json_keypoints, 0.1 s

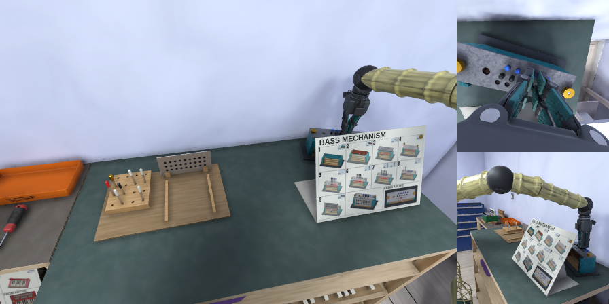R 887 -607 143, 3 -6 -100, -23 -97 5, 9. Base. Head -5 41. Camera 135 -9 693, 75 -7 -65, -9 -100 0
{"arm": {"points": [883.0, -599.7, 262.8, 890.0, -592.7, 142.3, 883.3, -620.9, 143.8]}, "base": [0.0, 0.0, 0.000], "head": [-0.091, 0.712]}

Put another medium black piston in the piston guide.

{"arm": {"points": [883.6, -599.8, 262.8, 891.3, -589.8, 142.1, 883.2, -623.9, 143.9]}}
